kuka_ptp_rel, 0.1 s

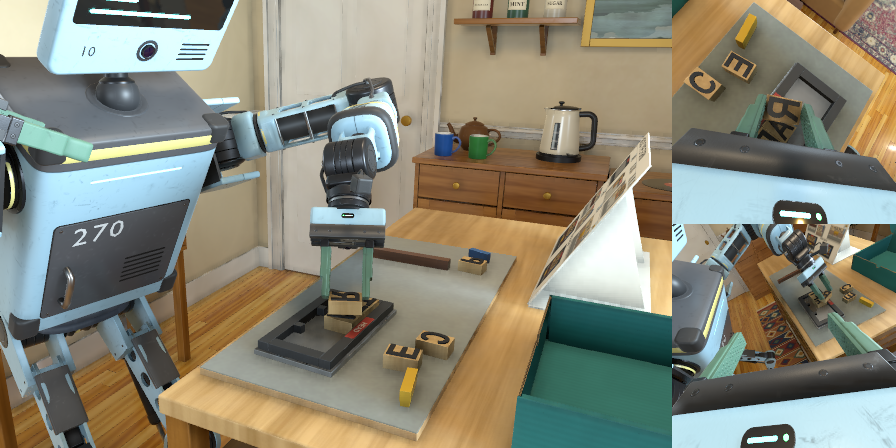R joints 94 57 -16 107 -47 88 -22, 415 -236 330, -1 91 -41, 100 -3 -9, 110. L joints 142 40 -112 109 -89 41 19, 565 86 93, 38 -48 -79, -79 -62 0, 47. Torso joints 358. Base. Camera 1055 -506 426, -62 72 -29, 76 66 1

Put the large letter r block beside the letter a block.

L: PTP_REL {A1 -2.17, A2 -0.30, A3 2.21, A4 -2.04, A5 4.95, A6 1.51, A7 -9.71}
L: GRIP(35.6)
